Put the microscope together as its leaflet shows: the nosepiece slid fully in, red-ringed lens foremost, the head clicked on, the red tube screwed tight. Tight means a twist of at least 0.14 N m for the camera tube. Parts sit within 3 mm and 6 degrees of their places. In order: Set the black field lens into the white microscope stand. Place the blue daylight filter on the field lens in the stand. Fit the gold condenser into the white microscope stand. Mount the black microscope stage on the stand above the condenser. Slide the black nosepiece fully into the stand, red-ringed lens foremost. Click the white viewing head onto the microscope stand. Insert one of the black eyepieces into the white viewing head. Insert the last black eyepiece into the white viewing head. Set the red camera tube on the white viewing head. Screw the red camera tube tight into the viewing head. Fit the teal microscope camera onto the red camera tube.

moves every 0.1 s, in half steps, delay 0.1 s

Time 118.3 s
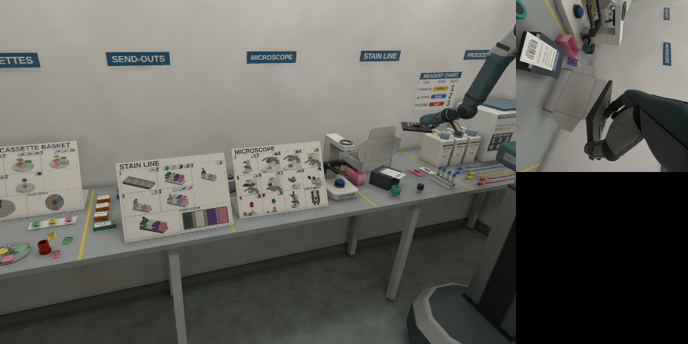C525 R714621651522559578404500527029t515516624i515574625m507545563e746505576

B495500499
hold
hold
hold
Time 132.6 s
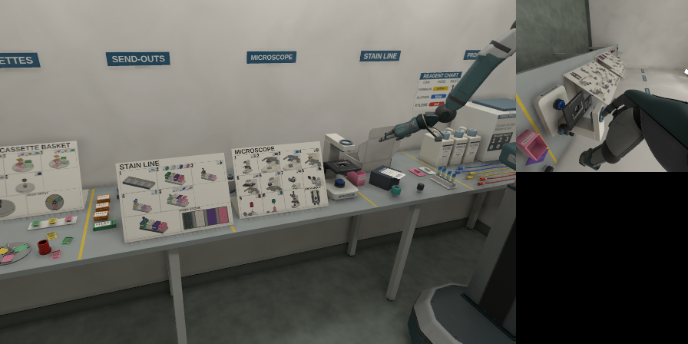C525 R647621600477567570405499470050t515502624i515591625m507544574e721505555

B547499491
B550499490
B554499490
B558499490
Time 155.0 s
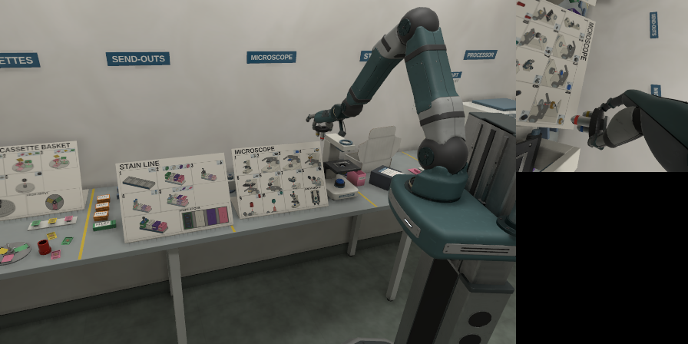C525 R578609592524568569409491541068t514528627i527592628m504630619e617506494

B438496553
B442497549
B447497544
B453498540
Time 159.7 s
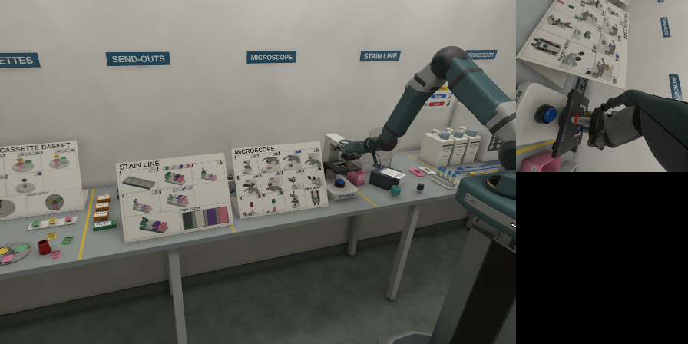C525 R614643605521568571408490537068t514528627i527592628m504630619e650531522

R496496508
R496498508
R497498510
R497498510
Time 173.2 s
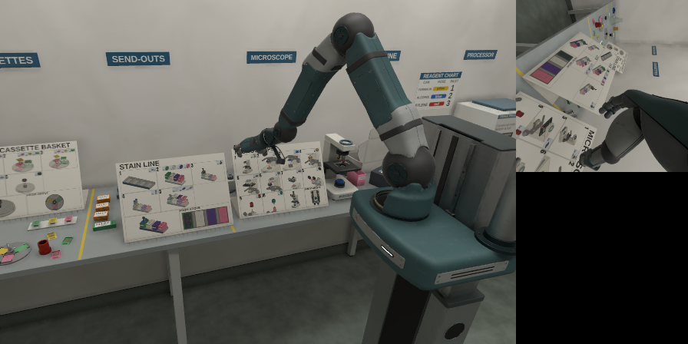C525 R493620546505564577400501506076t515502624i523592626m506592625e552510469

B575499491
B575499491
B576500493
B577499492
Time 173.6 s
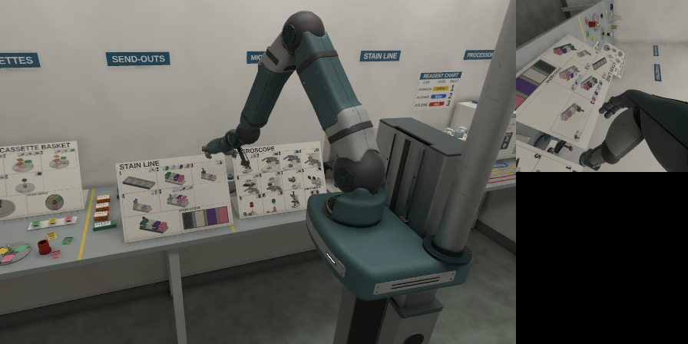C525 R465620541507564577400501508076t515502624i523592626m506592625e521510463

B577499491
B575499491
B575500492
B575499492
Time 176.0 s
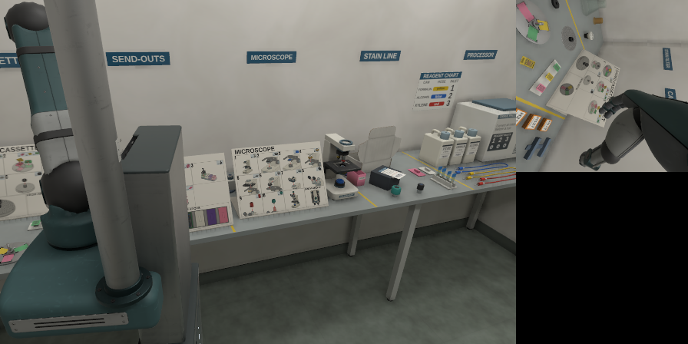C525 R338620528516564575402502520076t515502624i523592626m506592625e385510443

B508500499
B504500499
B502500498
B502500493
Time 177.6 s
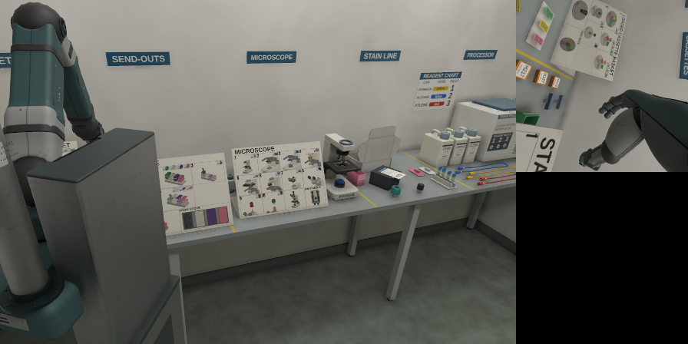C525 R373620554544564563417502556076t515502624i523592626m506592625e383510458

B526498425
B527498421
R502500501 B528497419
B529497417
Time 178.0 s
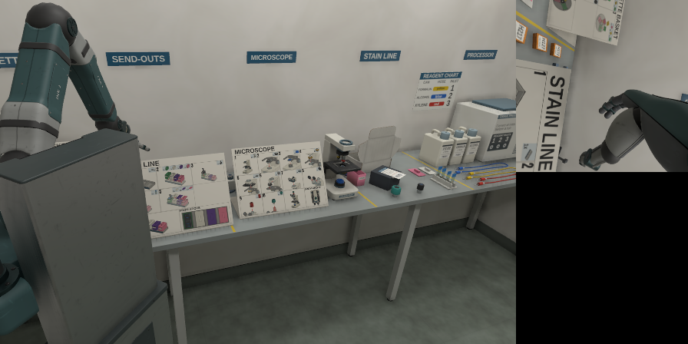C525 R402620562560564549435502576076t515502624i523592626m506592625e386510466

B530497417
R500502500500500500500 B530497417
B529497416
R502500500 B529497417
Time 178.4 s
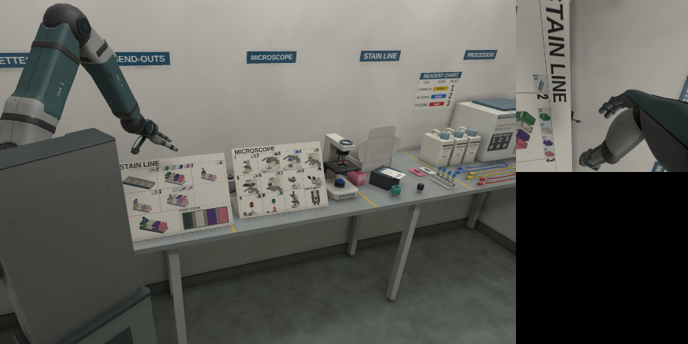C525 R430620564570564532457502590076t515502624i523592626m506592625e390510475

B529497418
B528497419
B527497421
B527497424
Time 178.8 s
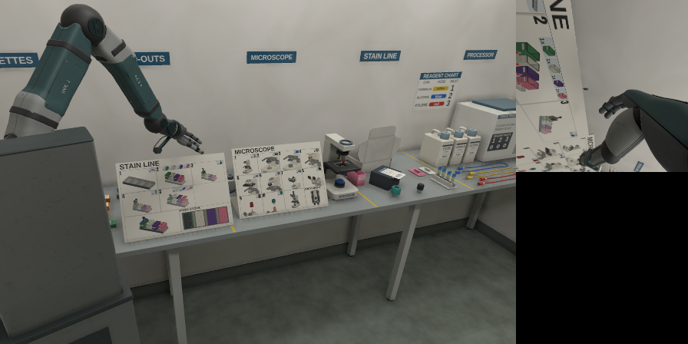C525 R455620558575564516478502597076t515502624i523592626m506592625e397510481

B526497427
B524498431
B522498435
B521498439
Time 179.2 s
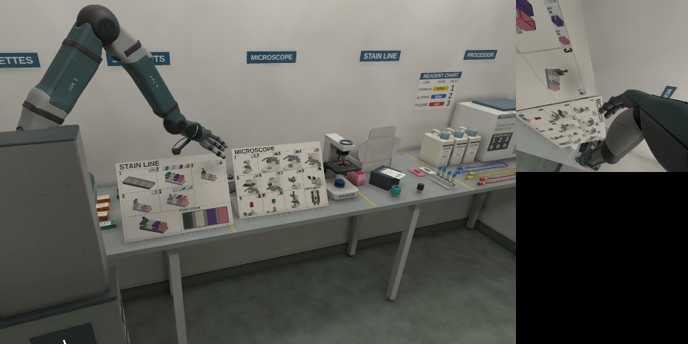C525 R477620549577564500499502600076t515502624i523592626m506592625e404510485

B520498442
B518498449
R498500501 B516498454
B514498459
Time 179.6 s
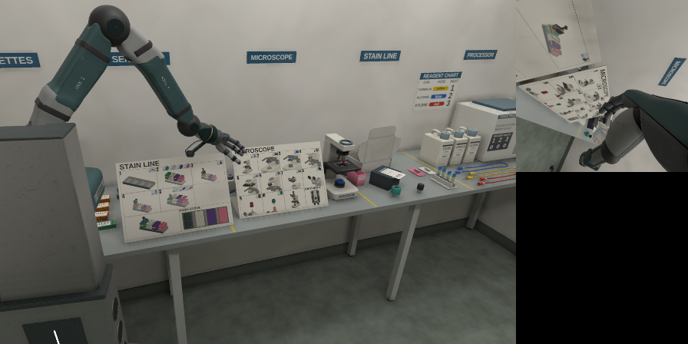C525 R492620538576564487515502599076t515502624i523592626m506592625e410510487

B512498465
B510499472
B508499478
B505499483
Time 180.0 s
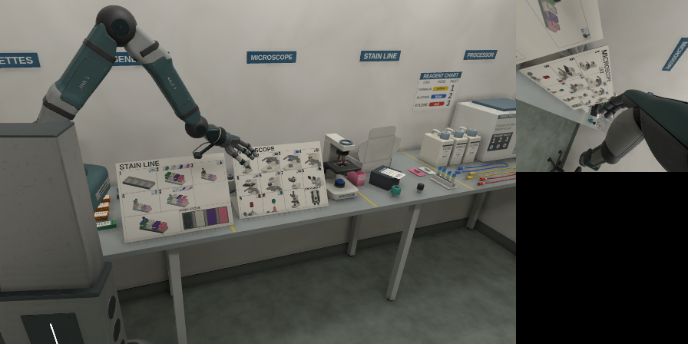C525 R499620532575564481524502597076t515502624i523592626m506592625e413510488

R498500501 B503499489
hold
hold
hold
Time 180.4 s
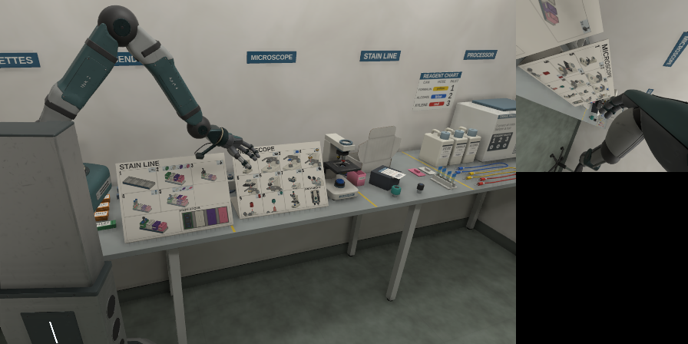C525 R500620531574564480525501597076t515502624i523592626m506592625e413510489

R497500502500500500500 B500500500
R485500516500496503500
R469498533498492504500
R451496551498488507500
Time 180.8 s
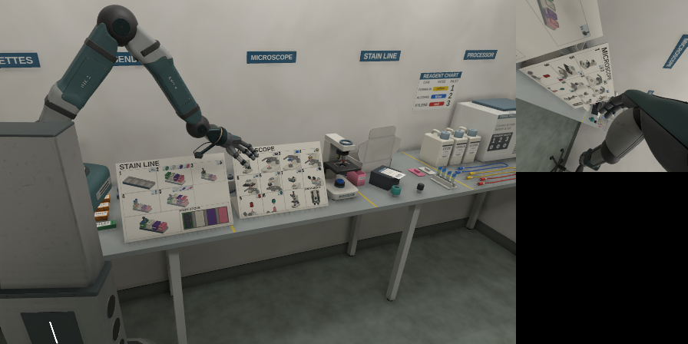C525 R497620534574565481522502597076t515502624i523592626m506592625e412510490

R436496565499484508500
R426494572498482511500
R423492577497482512500
R424490582495480514500
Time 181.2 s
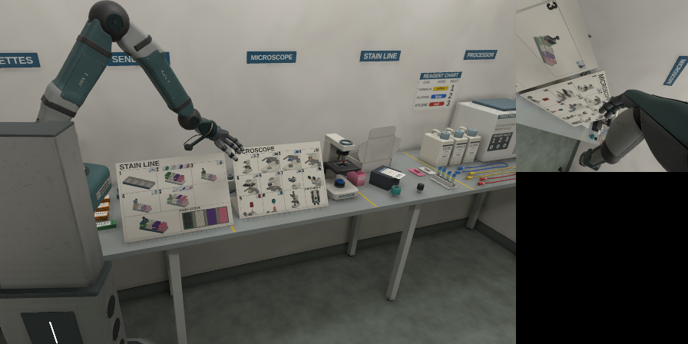C525 R482619549571570489510506599076t515502624i523592626m506592625e405507493

R426488585494480515500
R431484588494482515500
R440484594492484516500
R458494601492486516500
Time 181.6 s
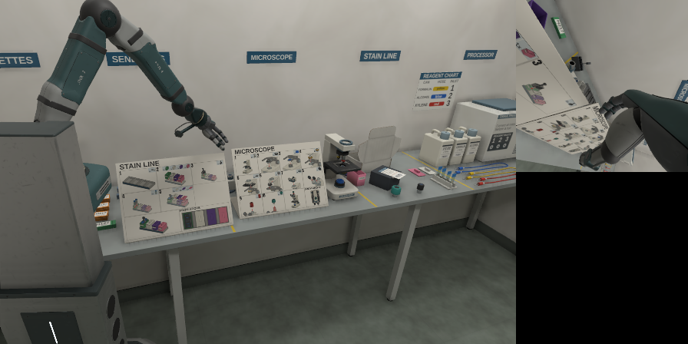C525 R468616567564577494496512599076t515502624i523592626m506592625e399506497

R476512605492488513500
R490538600494490509500
R498560591496492508500
R502576580496494505500
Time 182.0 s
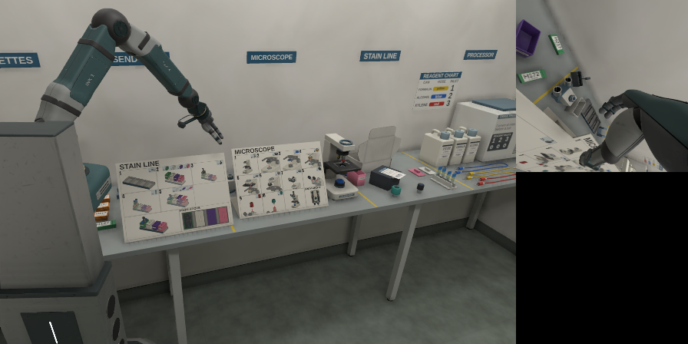C525 R466624588558581494488516598076t515502624i523592626m506592625e403516510

R504584576500494503500
R508588571501496502500
R510588567500496500500
R512590563500496500500
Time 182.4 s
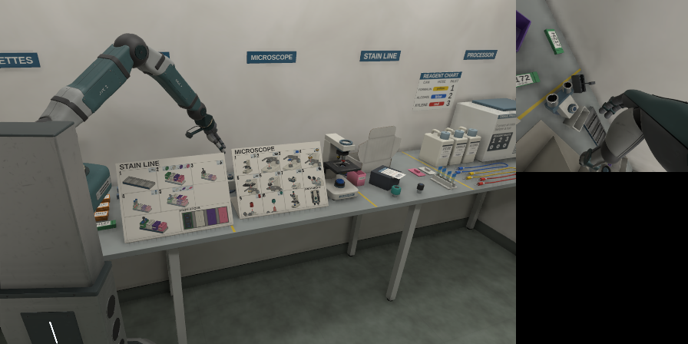C525 R468642603557582494484518597076t515502624i523592626m506592625e409533524

R513590560500496500500
R512586553
R509574546502498499500
R507554532
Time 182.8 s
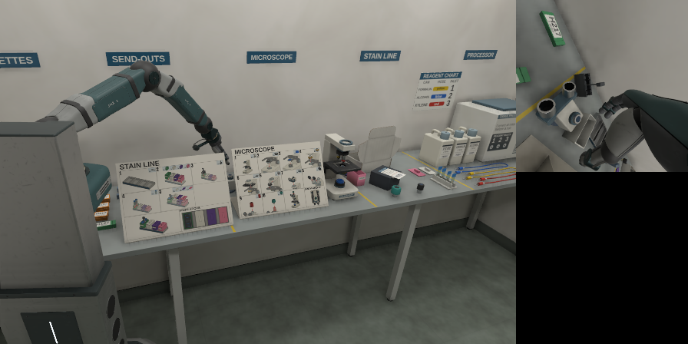C525 R470661616556583495482518597076t515502624i523592626m506592625e412553533

R505536521
R503518510
hold
hold
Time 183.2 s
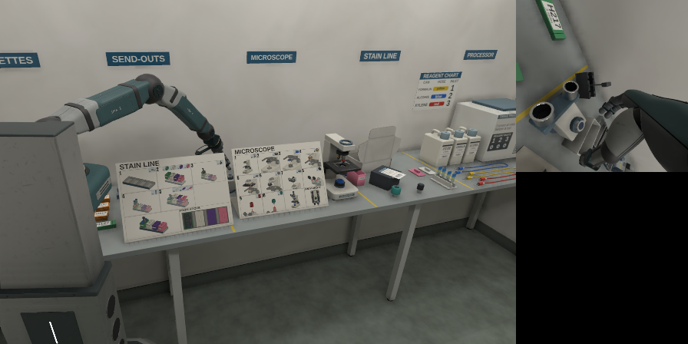C525 R471665618557582496482518597076t515502624i523592626m506592625e413559534

hold
R500500500
R500500500500500500500
R500504500
R500522500
R499542498
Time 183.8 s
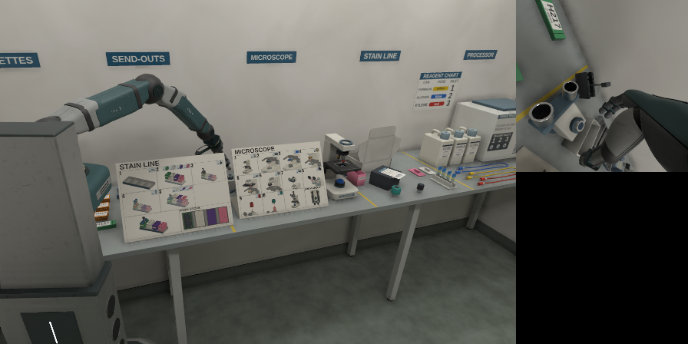C525 R471665618557582496482517597076t515502624i523592626m506592625e413561534

R499552498
R498552501
R498550501
R500546500
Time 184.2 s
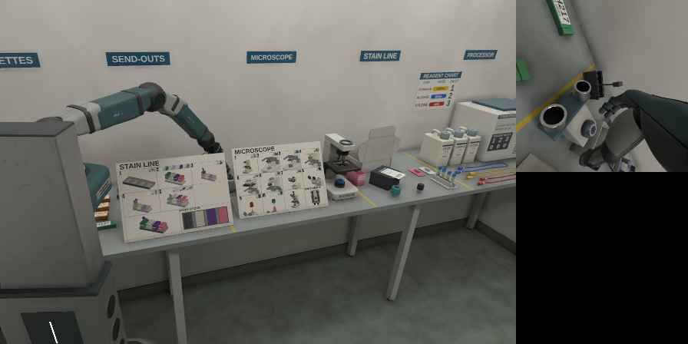C525 R471676618556582496482517597076t515502624i523592626m506592625e414570536

R500540500
R499534498
R497520500
hold
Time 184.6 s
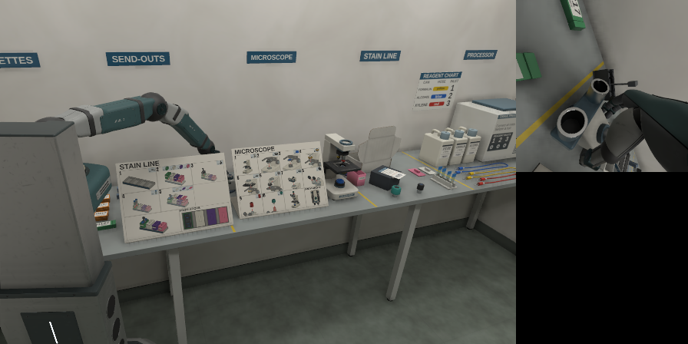C525 R471684617556582496482518597076t515502624i523592626m506592625e414576536

hold
hold
Rt500506500i500497499m500495500
hold
Rt500506500i500496500m500495500
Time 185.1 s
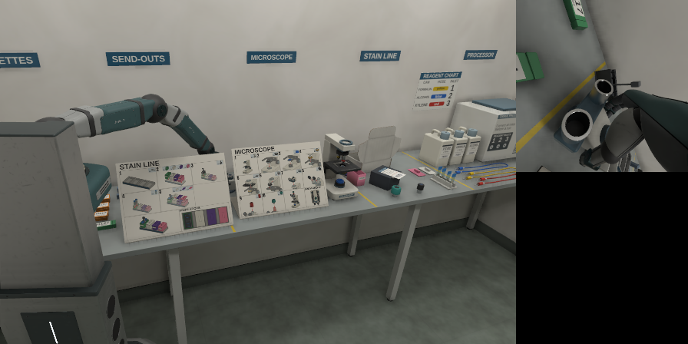C525 R471685617557582496482517597069t515506624i523589625m506589625e414576536

Rt500505500i500494500m500495500
Rt500505500m500495500
Rt500505500i500495500m500495500
Rt500504500i500495500m501500500
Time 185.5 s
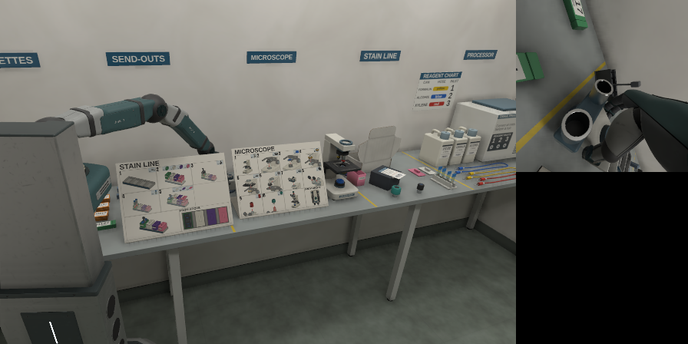C525 R471685618557582496482517597059t515511624i523584625m506584625e414576536

Rt500501500i500499500m500499500
Rt501518498i500491499m500491498
Rt503536492i499482498m499481496
Rt504548484i498475496m499476493
hold
Rt504549483i498474495m499475493
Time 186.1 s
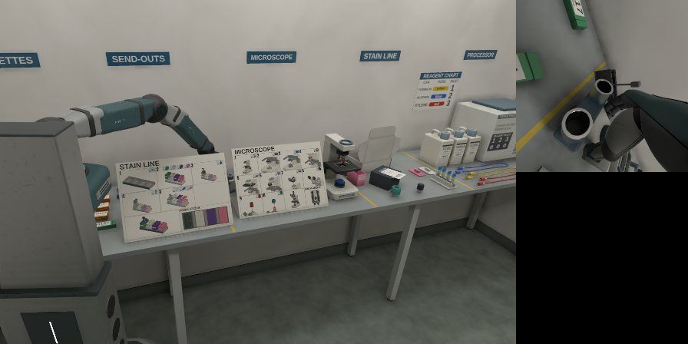C525 R470685617557582496482517597053t516514624i523582625m506582625e414576536

hold
Rt504548482
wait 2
R503480500
R503460500
R503444500
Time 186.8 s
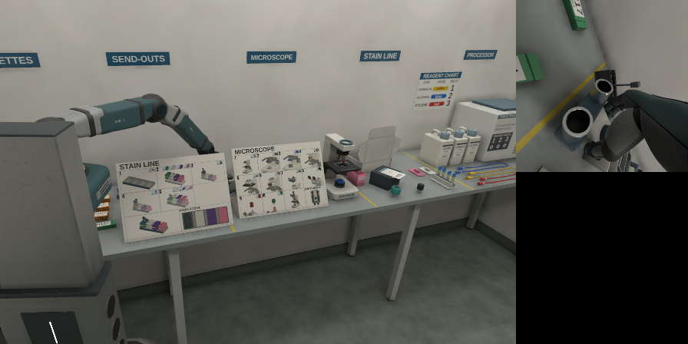C525 R470683618556582496482517597053t516515624i523582625m506582625e414573536

R500436497
R499436498
R497438500
R490436497500498500500
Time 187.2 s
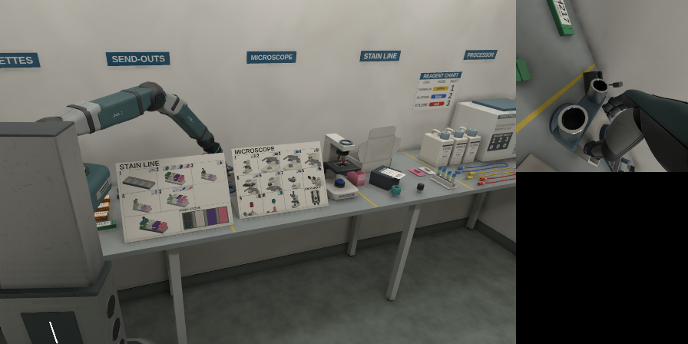C525 R470669617557582496482517597053t516515624i523582625m506582625e413562535

R482428493
R470416487500496500500
R460410483
R454406482498496501500
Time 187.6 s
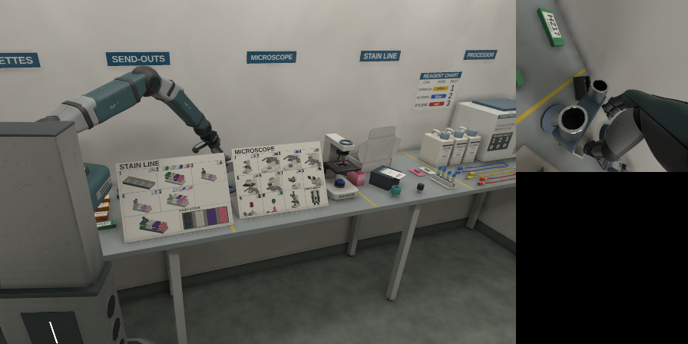C525 R465652615557582498480517596053t516515624i523582625m506582625e409546531

R454404482498496501500
R456404481498496501500
R455404479500496500500
R455406479500496500500t502547482i498473494m500474492
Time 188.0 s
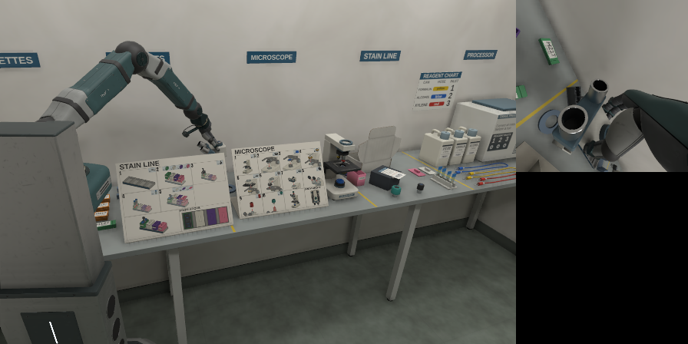C525 R457635612557582499477517596053t516515624i523582625m506582625e402528524

R456408481498496501500
R460416483498496501500
R465428486498496501500
R474446489
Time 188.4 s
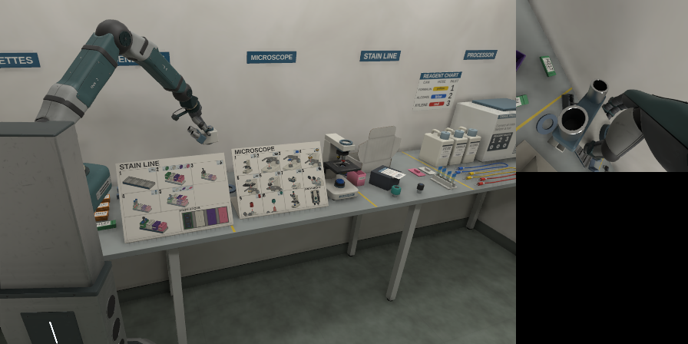C525 R447616607557582501473517595053t516515624i523582625m506582625e395516515

R482464493500498500500
R490482497
R497492500
hold
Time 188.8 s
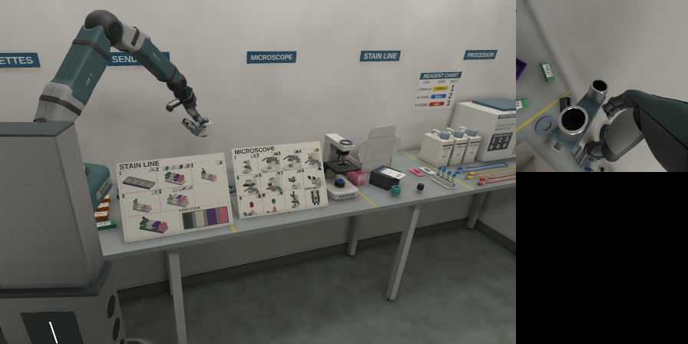C525 R445611607557582502472517594053t516515624i523582625m506582625e393513513

hold
hold
hold
B499500501
B498500504
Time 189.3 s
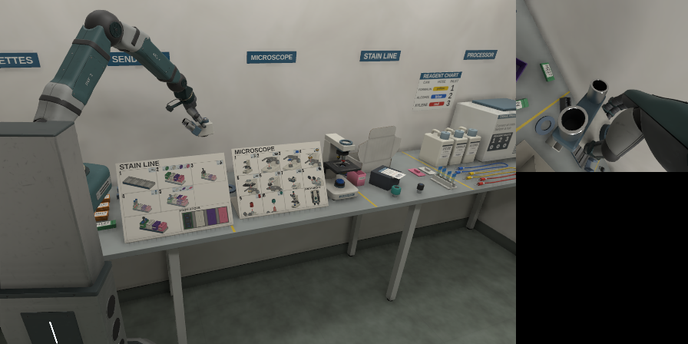C525 R445611607557582502472517594053t516515624i523582625m506582625e393513513

B495500509
B492500514
B489500519
B486500523
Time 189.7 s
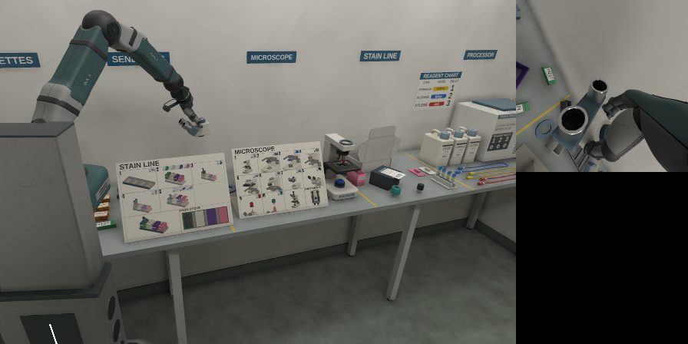C525 R439611606557582504468517593053t516515624i523582625m506582625e391513510

R496496498 B483500527
B481499532
B478499537
R496496500 B475499540
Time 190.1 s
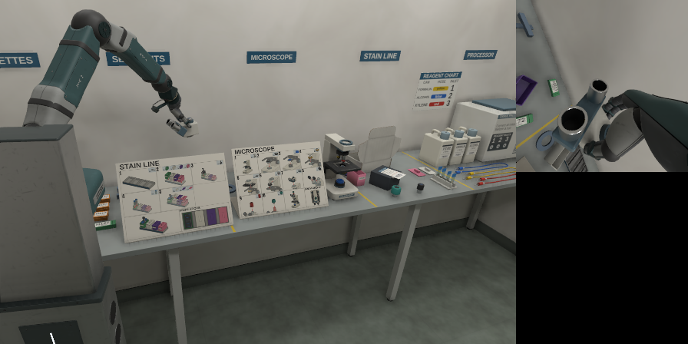C525 R424611604556582510459517590053t516515624i523582625m506582625e386513504

B473499543
B471499548
B469499553
B466498557
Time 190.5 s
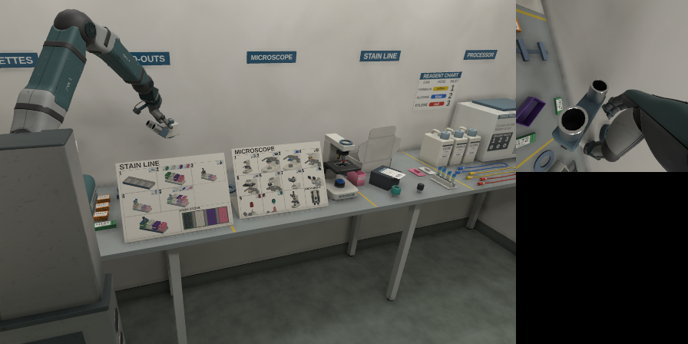C525 R400612597554582519445517582053t516515624i523582625m506582625e379513493

R497494497 B464498561
B462498563
Rt501547482 B461498566
R498496498498500500500 B459497570
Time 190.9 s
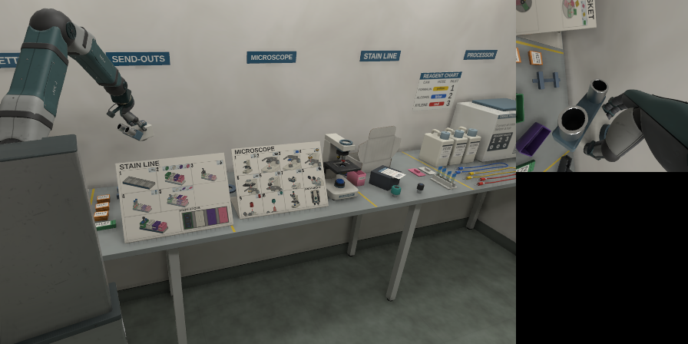C525 R373611583549582529430517570053t515515624i523582625m506583625e373513478

R498496498 B457497573
B455497574
B454497576
B452496580
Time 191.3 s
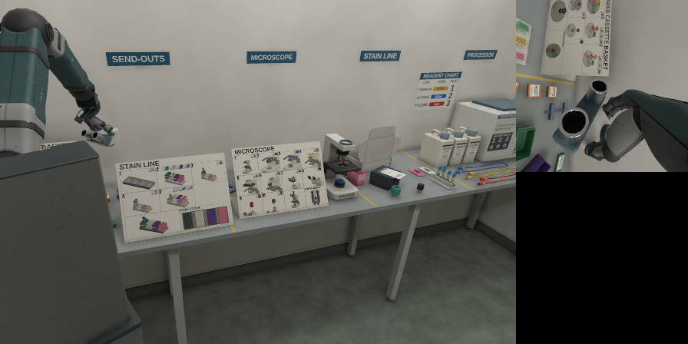C525 R349611564543582537418518555052t514515624i523582625m506583625e369513459

B451496582
B451496582
B450496583
R498498500t505547483 B449495585
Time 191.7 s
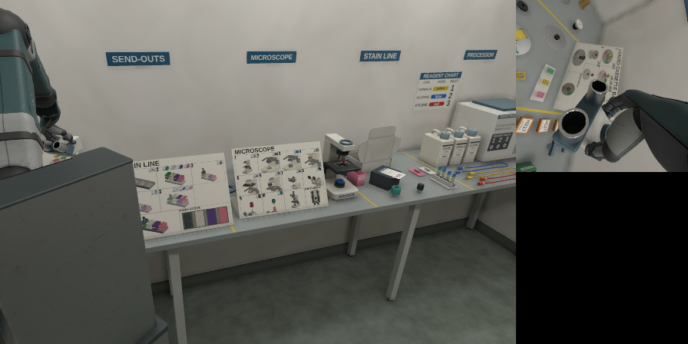C525 R324611534532582547407518532052t514515624i524582625m506583625e370513438

B449495586
B448495585
B448495585
B448495585
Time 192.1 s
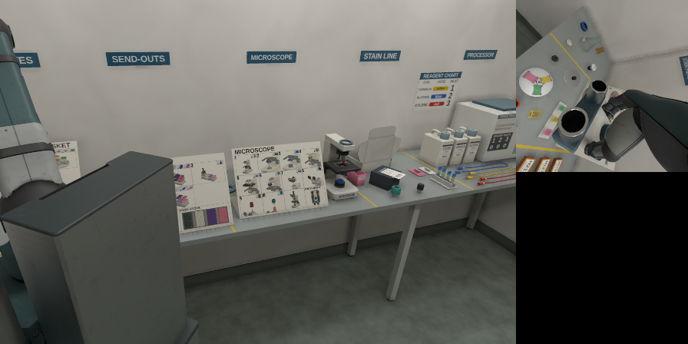C525 R308611497519582554402518507052t515515624i524582625m506582625e377513416

B448495586
B448495585
B449495584
B450495583
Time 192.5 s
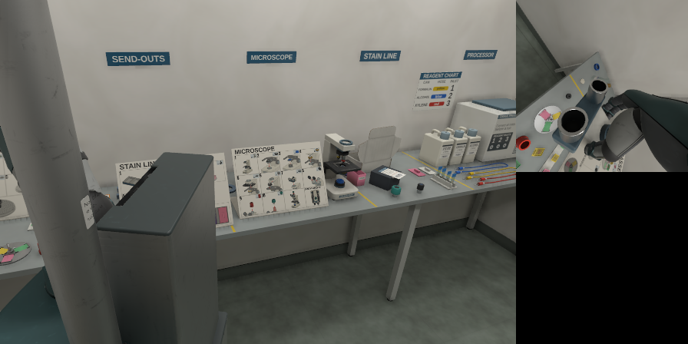C525 R301611457504582557403518481052t515515624i524582625m506582625e390513397

B450495582
B451495580
B452496577
B454496574
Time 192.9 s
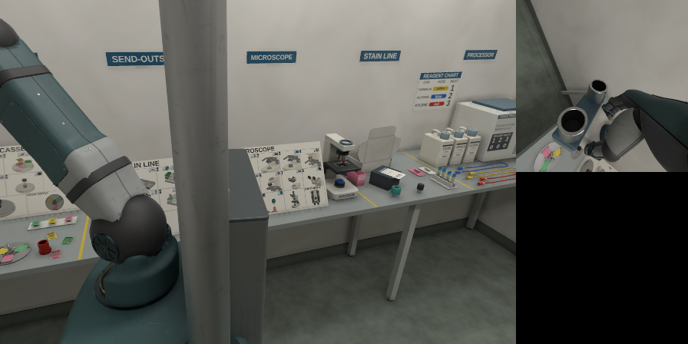C525 R305611418489582556411518457052t515515624i524582625m506582625e406513383

B455496572
B456496570
B457497567
B459497564
